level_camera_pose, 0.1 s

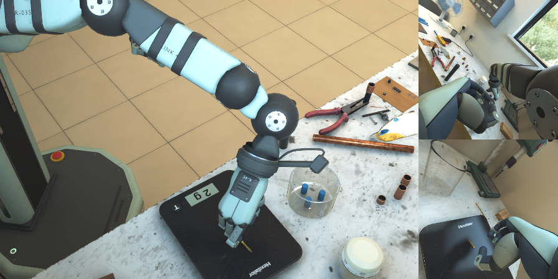R 58 675 400, 1 100 -1, -54 0 -84, 14, tips 14 21 90, 14 58 92, 5 36 62, -8 34 55. L -90 493 615, -7 1 -100, -96 -26 7, 3, tips 15 -27 90, 15 -49 91, 5 -36 57, -9 -34 51. Camera 733, 0 75 67, 100 0 0
R515669350501600499446500416014t500500500i500500500m500500500r500500500 L477623404493501400404474507003t500500500i500500500m500500500r500500500

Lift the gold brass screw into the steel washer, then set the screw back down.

R515673350501600499441499419014 L477623404493501400404474507001t501497499i500501499
